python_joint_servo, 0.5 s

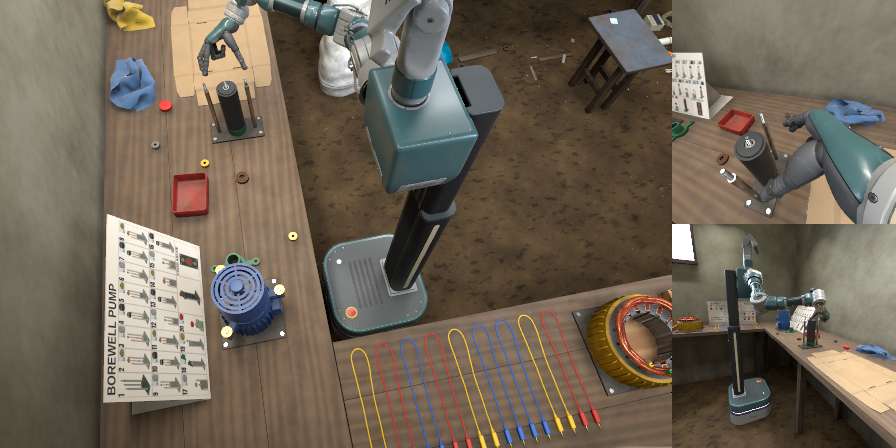R joints -14 57 35 78 104 -79 -15, 410 -492 1011, 0 66 -75, 100 -1 -1, 96, tips 15 -12 123, 24 104 125, 6 103 126, -10 40 66, -21 39 59. Torso joints 794. Base. Camera 338 542 2036, -12 -42 -90, -97 22 3
arm.servo_j([-0.241, 0.988, 0.603, 1.354, 1.809, -1.382, -0.269])
arm.gripper.move(0.096)
arm.move_thumb(0.015, -0.012, 0.123)
arm.move_index(0.024, 0.104, 0.125)
arm.move_middle(0.006, 0.103, 0.126)
arm.move_ring(-0.010, 0.040, 0.066)
arm.move_little(-0.021, 0.039, 0.059)
torso.move(0.794)
base.move(0.000, 0.000, 0.000)

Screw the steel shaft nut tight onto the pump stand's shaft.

arm.servo_j([-0.220, 0.996, 0.576, 1.353, 1.782, -1.344, -0.244])
arm.gripper.move(0.077)
arm.move_thumb(0.015, 0.004, 0.124)
arm.move_index(0.024, 0.093, 0.125)
arm.move_middle(0.006, 0.094, 0.125)
